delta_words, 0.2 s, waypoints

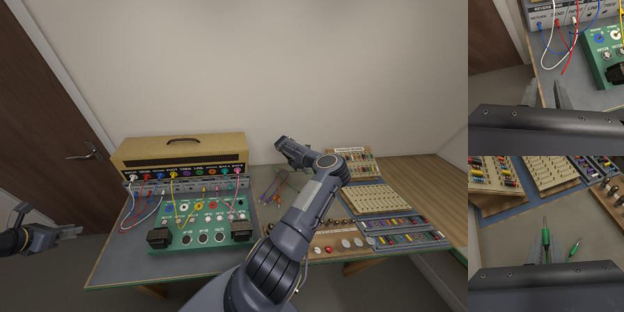R 403 632 600, 69 70 -17, -24 0 -97, 12. L -564 556 245, 14 80 58, 97 0 -24, 28. Base. Head -40 41. Camera 760, 0 66 75, 100 0 0

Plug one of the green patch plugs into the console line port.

R left 1 up 34 away 27 ccw 17 close 12 L right 0 B500500500
